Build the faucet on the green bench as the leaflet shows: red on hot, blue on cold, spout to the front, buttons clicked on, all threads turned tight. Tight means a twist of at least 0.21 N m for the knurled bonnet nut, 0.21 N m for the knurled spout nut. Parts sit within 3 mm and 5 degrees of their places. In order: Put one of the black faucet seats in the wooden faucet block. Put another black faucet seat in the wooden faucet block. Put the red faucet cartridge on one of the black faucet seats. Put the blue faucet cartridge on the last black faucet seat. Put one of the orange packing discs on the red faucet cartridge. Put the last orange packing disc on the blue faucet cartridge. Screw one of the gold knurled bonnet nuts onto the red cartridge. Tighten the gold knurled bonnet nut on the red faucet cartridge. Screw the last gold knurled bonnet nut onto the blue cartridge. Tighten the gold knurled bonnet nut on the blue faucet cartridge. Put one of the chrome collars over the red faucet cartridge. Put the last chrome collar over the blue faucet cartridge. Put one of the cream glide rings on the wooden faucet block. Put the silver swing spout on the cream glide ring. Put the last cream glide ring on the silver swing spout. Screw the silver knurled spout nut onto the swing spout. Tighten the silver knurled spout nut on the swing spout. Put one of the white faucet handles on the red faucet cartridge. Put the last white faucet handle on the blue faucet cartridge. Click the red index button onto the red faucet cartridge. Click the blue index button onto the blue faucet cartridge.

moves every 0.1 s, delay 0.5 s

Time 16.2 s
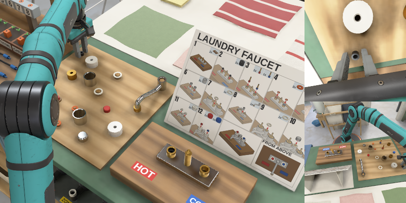C546 R435714520500600500443500418027

hold
R501489499
R501478498
R501460498
R502447496
R507439489
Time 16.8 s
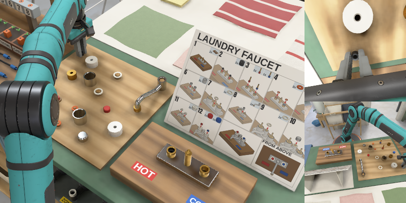C546 R434714520500600500443500418015

R514438480
R523445468
R531455457
R536469449
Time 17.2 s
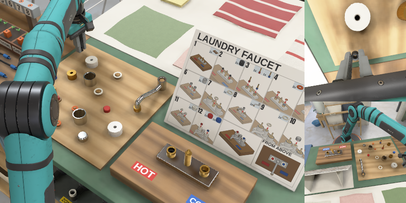C546 R435706519500600500443500418015

R540480444
R542489442
R543494441
R543496440
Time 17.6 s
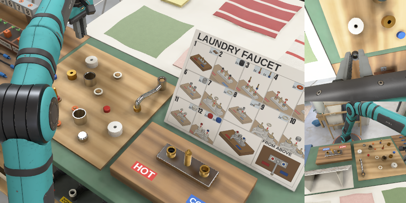C546 R439688513500600500443500418015

R543497440
R542497441
R542497441
R543497441
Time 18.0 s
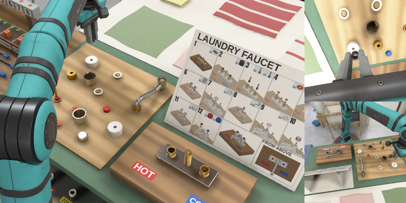C546 R452681496500600500443500418015

R543497440
R543497440
R542497440
R542497441
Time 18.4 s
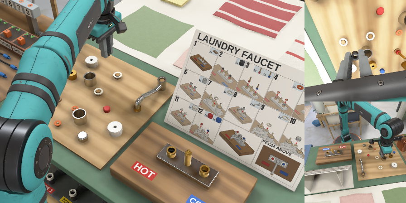C546 R466681476500600500443500418015

R542497441
R543497441
R543497441
R542497441
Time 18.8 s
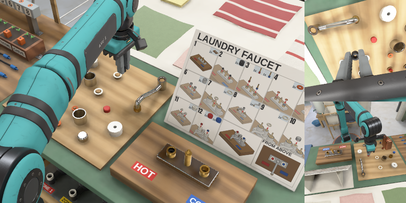C546 R480680457499600500443500418015

R542498441
R542497441
R543498440
R543497441
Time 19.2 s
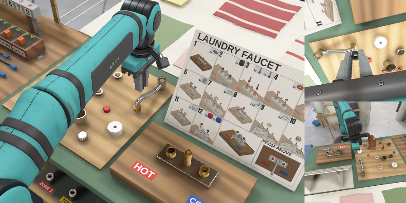C546 R494680438499600500443500418015

R542498441
R542498441
R542500441
R539505445
